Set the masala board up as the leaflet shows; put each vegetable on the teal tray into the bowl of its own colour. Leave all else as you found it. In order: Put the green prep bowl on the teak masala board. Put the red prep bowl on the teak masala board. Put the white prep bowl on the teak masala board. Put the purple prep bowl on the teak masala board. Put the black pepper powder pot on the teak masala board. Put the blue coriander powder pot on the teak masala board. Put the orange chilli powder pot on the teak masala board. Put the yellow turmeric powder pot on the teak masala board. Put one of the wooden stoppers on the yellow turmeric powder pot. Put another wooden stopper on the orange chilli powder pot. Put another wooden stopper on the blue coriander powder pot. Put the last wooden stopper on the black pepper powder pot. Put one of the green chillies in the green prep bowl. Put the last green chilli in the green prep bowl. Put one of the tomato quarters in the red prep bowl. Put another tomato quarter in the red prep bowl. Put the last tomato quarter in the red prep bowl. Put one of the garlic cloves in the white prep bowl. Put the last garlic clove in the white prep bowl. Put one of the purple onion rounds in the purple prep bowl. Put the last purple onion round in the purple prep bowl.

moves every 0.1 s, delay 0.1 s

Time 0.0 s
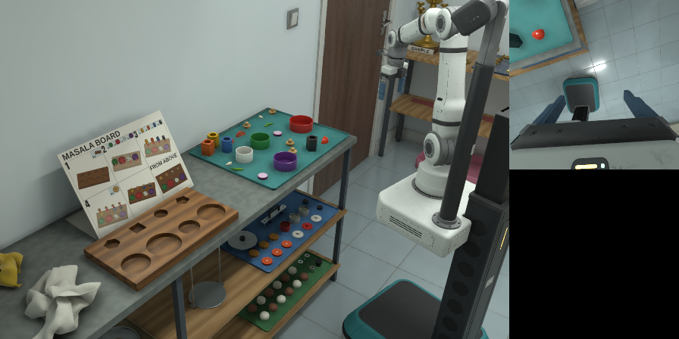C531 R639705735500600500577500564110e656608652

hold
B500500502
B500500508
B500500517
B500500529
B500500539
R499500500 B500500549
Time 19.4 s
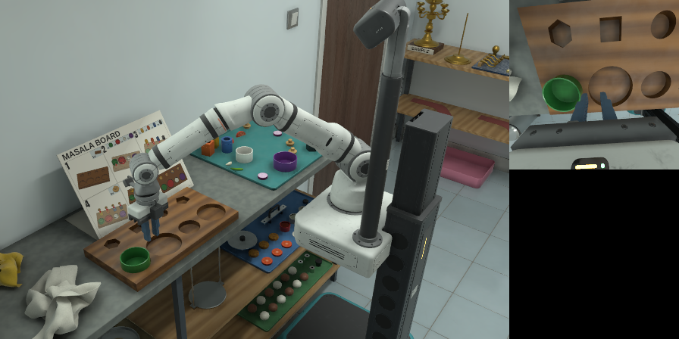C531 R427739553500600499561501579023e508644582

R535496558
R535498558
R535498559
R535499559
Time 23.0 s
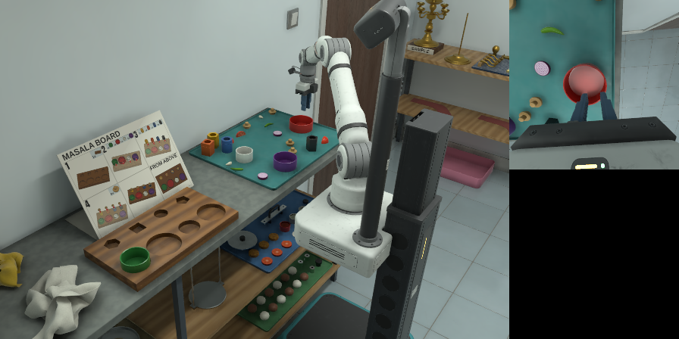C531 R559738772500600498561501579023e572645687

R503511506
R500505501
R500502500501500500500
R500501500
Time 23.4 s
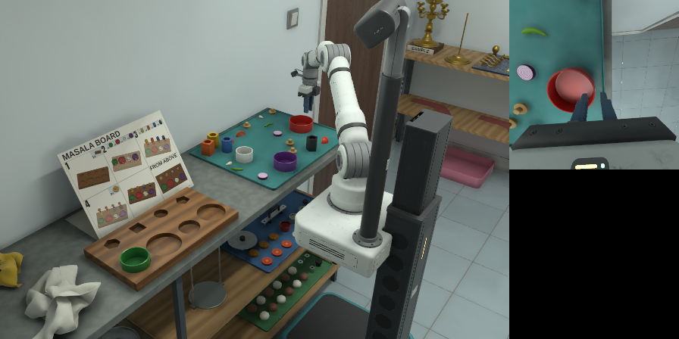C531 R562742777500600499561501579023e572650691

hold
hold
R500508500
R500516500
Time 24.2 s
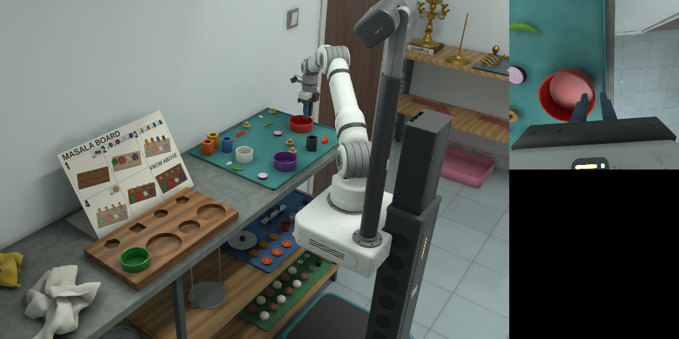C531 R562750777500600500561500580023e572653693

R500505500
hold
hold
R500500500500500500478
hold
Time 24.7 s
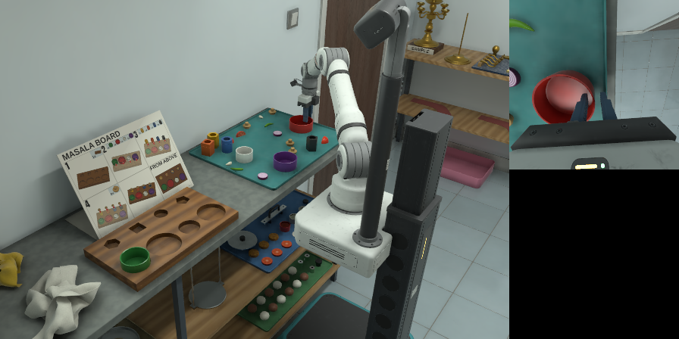C531 R562754777500600500561500580023e572655693

hold
hold
hold
hold
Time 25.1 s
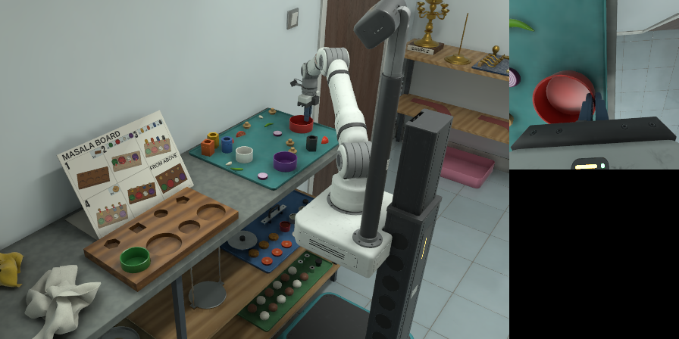C531 R561754777500600500561500580004e572655693

hold
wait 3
R500494499
R500487498
R497479495
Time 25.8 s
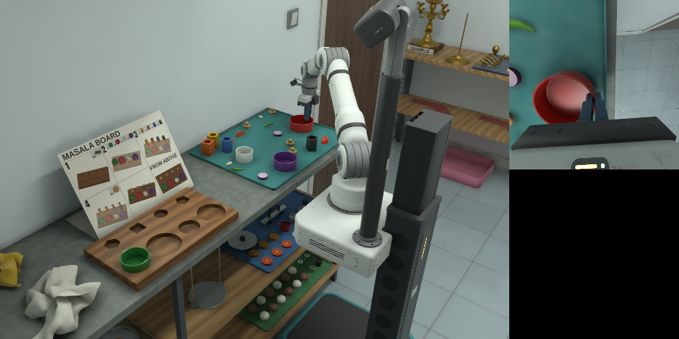C531 R561752777500600500561500580004e572654693

R493474488
R484473472
R475476456
R469482446
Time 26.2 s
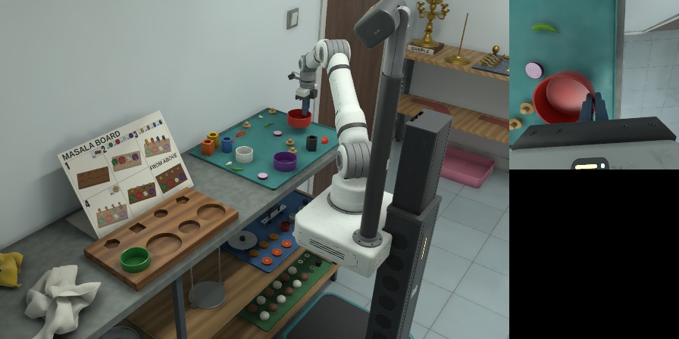C531 R557742768500600500561500580004e571645687

R467488442
R466494441
R465496440
R465498440
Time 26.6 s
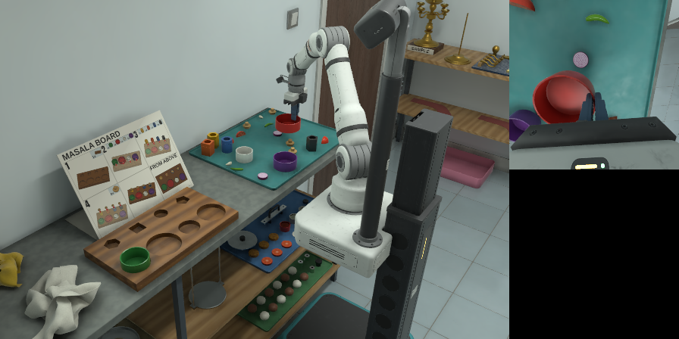C531 R542738744500600501561499580004e565629671

R465499440
R465499440
R465499440
R466499440
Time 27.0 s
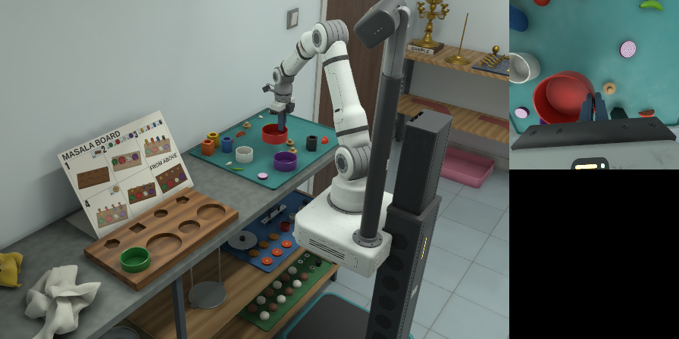C531 R528737719500600501561499580004e560620655

R466499440
R465499440
R465499440
R465499440
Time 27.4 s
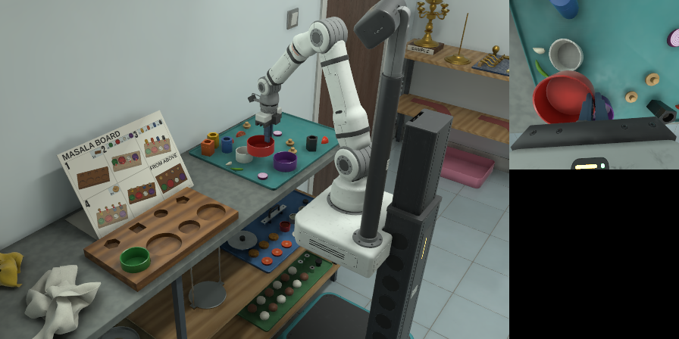C531 R513737693500600501561499580004e557615642

R464498440
R464498440
R465499440
R465499440
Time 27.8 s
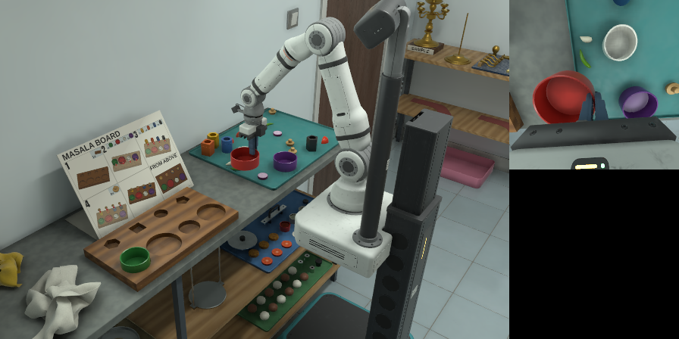C531 R498737668501600501561499580004e553612630

R464499440
R464499440
R464499440
R463498440
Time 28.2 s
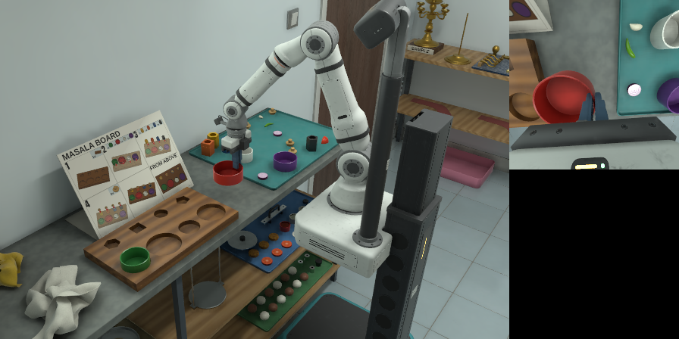C531 R484736642501600501561499580004e548613621

R464499440
R464499440
R464499439
R463498439
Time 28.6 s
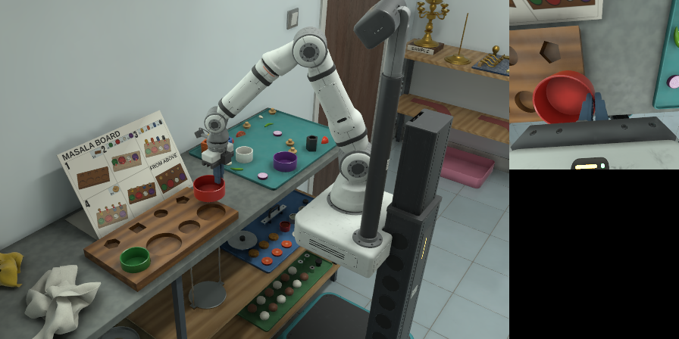C531 R469736617500600501561499580004e540615612

R463499439
R464500440
R464501440
R464504440
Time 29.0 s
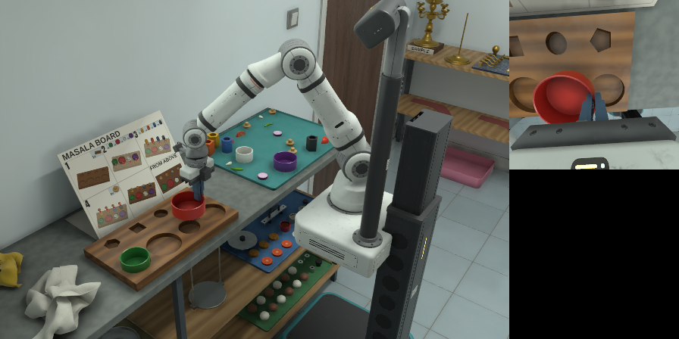C531 R454736592501600501561499580004e530621602

R466508443
R472512453
R480515466
R488514481
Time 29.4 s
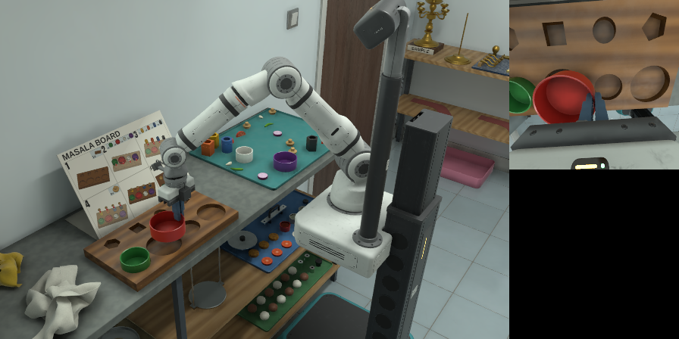C531 R442740570501600501561499580004e519630591

R495511493
R499506499
hold
hold
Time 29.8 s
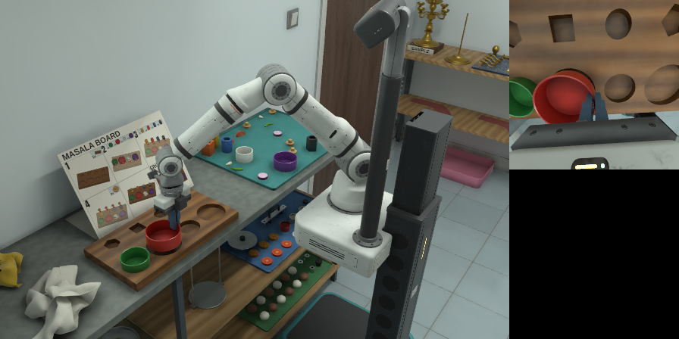C531 R440744567500600500561500580004e515634588

R499499500
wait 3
R500500500
R500502500
R500503500
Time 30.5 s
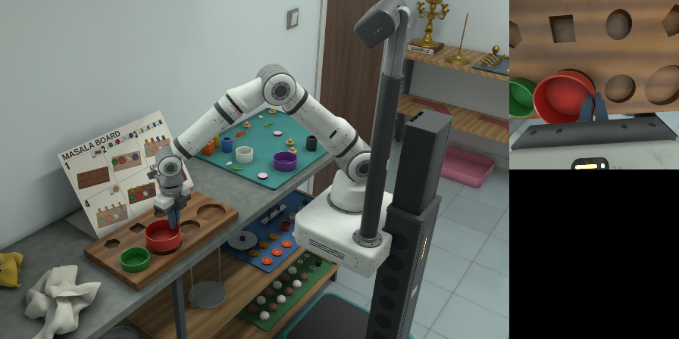C531 R440744567500600500561500580004e515634588

R499503499
R499503499
R500504500
R500504500
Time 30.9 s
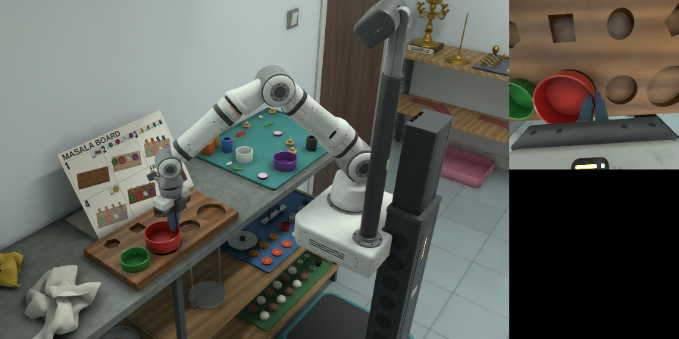C531 R439745567500600500561500580004e514635588

R500504500
R500505500
R501505500
R500499500
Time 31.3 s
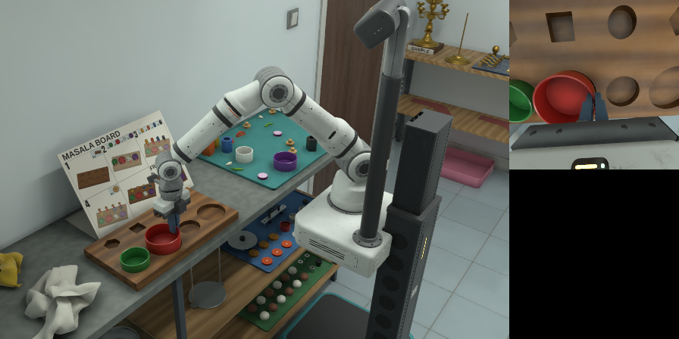C531 R439747567500600500561500580004e513636588

hold
R500498500
hold
hold
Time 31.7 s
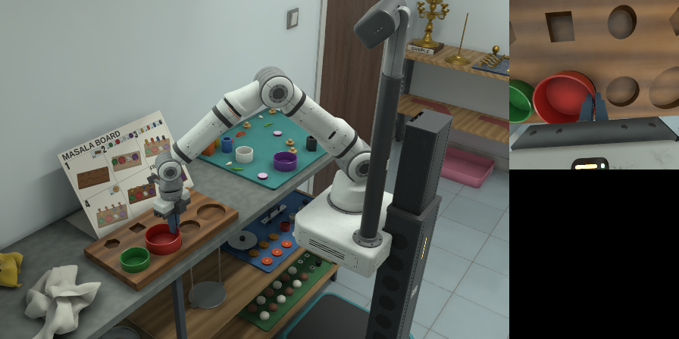C531 R439747567500600500560500580004e513636588

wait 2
R500498500
R501497500
R501496500
R501496500
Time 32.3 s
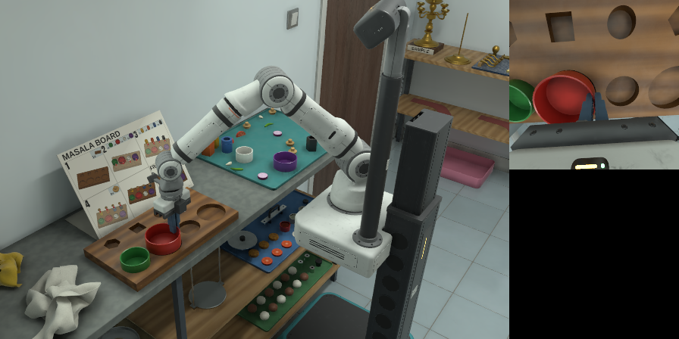C531 R440747567500600500561500580004e514636588

R501498500
R500502500
R500505500
R500505500
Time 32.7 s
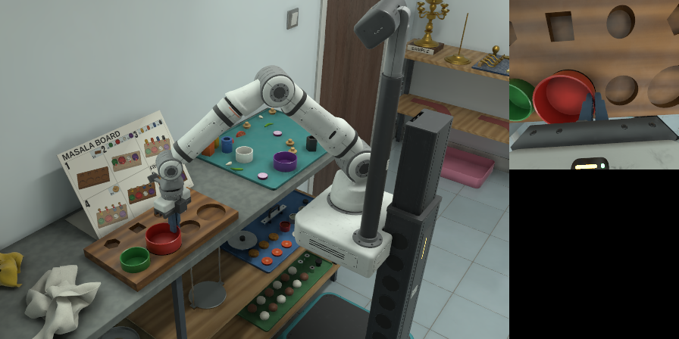C531 R440747567500600500561500580004e514635588

R500505500
R500505500
R500505500
R500505500
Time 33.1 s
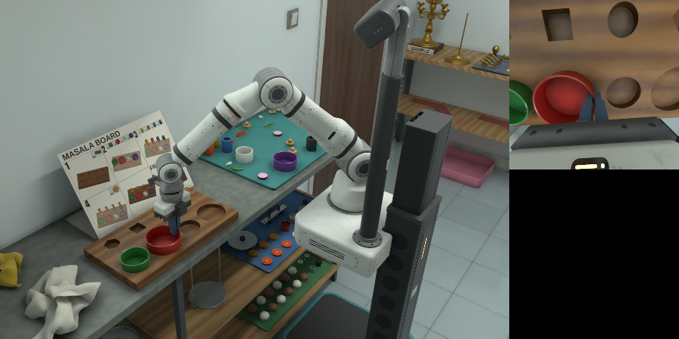C531 R440749567500600500561500580004e513636588

R500503500
hold
hold
R501501500500500500514
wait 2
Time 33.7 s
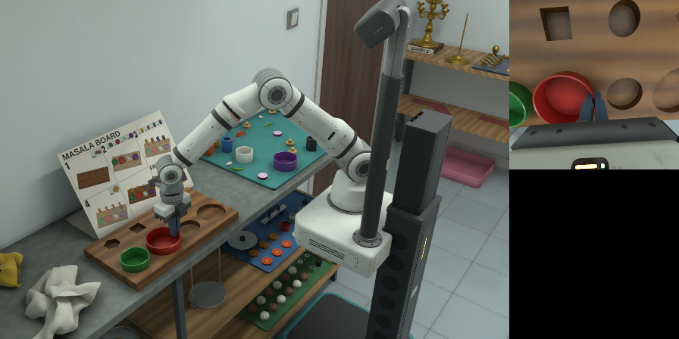C531 R440751567500600500561500580004e512637588

hold
hold
hold
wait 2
R500488500
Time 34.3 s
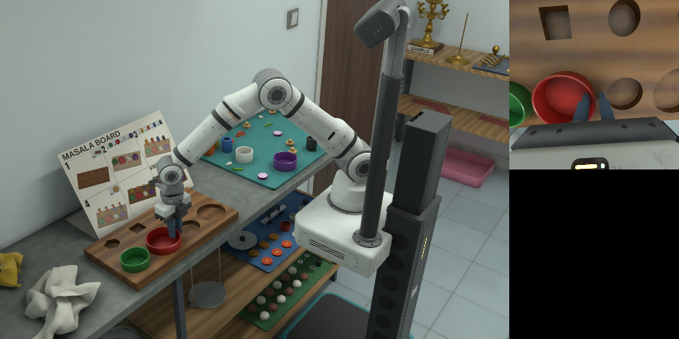C531 R440751567500600500561500580018e512637588

R501476502500500500504
R506471514
R512475529
R518481546
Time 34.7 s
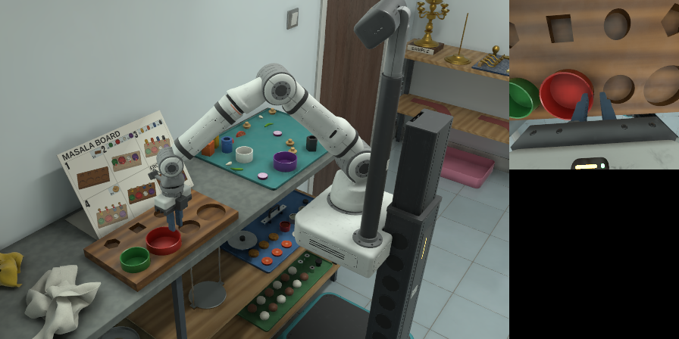C531 R441743569500600500561500580022e516633590

R523487557
R526492563
R527495564
R527497565
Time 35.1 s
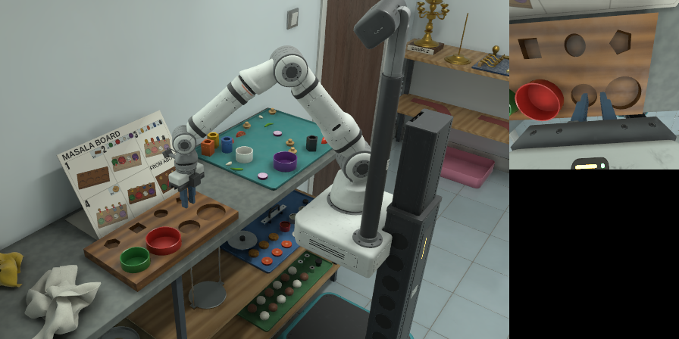C531 R450737591500600499561501580022e525624601

R526498565
R526498565
R527499565
R527499565
